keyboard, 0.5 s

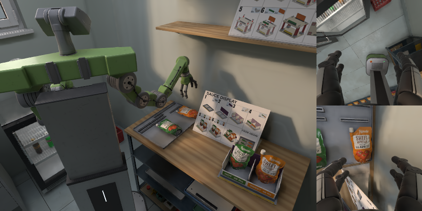R 198 709 1274, 23 96 14, 65 -26 71, 107, tips 18 -62 146, 18 61 147, -18 62 147, -18 -61 146. L -709 725 1280, 0 100 0, 96 0 28, 126, tips 18 74 147, 18 -74 147, -18 -74 147, -18 74 147. Base. Camera 931, -3 54 84, 100 5 0

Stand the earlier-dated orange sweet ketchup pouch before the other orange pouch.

R> a3 f56 w8 k5 j5
